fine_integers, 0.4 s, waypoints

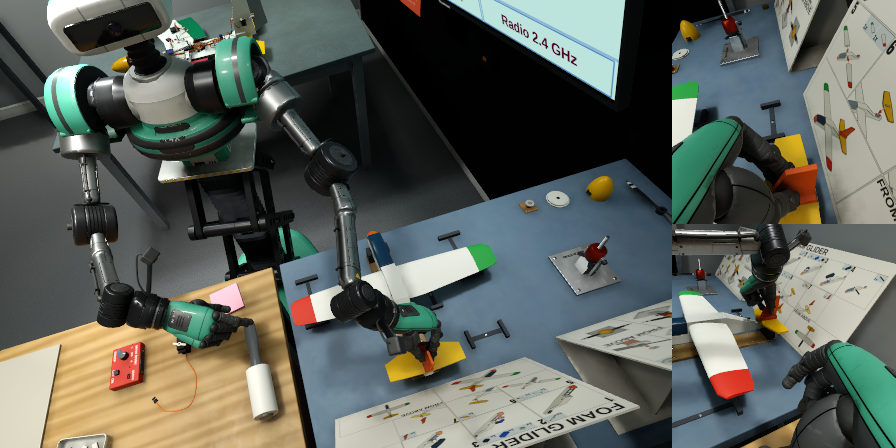R 520 150 154, -31 47 -83, 56 79 23, 39, tips 15 10 124, 15 84 125, 6 44 74, -10 41 65, -21 39 59. L 618 525 94, 37 10 -92, 40 -91 6, 0, tips 15 -39 124, 23 -51 126, 6 -55 124, -10 -43 56, -22 -42 51. Base. Camera 851 443 861, -60 -8 -79, 5 99 -14
51970,14961,15395,-7186,-25367,-5242,3931,1468,950,12429,1491,8393,12530,611,4370,7390,-969,4063,6546,-2119,3920,5931,61750,52467,9445,-29912,-6479,-6140,0,1468,-3896,12404,2318,-5106,12564,627,-5464,12415,-984,-4331,5629,-2227,-4198,5104,0,0,0

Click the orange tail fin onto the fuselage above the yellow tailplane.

52195,15132,15285,-7194,-25358,-5203,3893,1487,996,12417,1496,8394,12513,612,4322,7330,-973,4070,6505,-2093,3921,5933,61764,52550,7202,-29988,-6515,-5893,0,1969,-7498,10503,1807,-3311,11665,526,-3866,11616,-991,-4345,5618,-2118,-4141,5147,3,-10,-2
